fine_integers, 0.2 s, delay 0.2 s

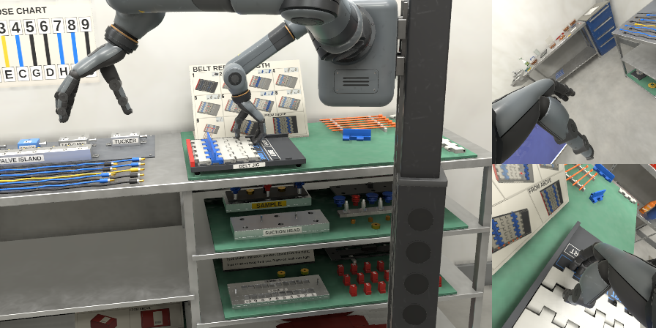R 413 -446 65, 34 3 -94, -90 -30 -33, 41, tips 16 19 123, 26 76 124, 6 76 124, -15 76 121. L 542 404 351, 0 0 -100, -92 -39 0, 96, tips 17 13 122, 29 -106 123, 6 -107 125, -18 -107 121. Base. Camera 38 1457 598, 19 -93 -31, -98 -18 -3
41262,-44618,6511,-23369,17036,-3780,4062,1635,1854,12309,2617,7568,12441,560,7564,12414,-1520,7626,12133,54186,40397,35127,-26167,17374,-27,9600,1686,1264,12196,2906,-10598,12349,560,-10690,12459,-1799,-10702,12099,0,0,0

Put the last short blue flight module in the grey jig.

41512,-44553,6509,-23359,17037,-3801,4060,1651,1903,12312,2609,7535,12488,560,7572,12410,-1566,7626,12130,54165,40394,35138,-26168,17374,-30,9600,1685,1264,12196,2906,-10598,12349,560,-10690,12459,-1799,-10703,12099,3,0,3
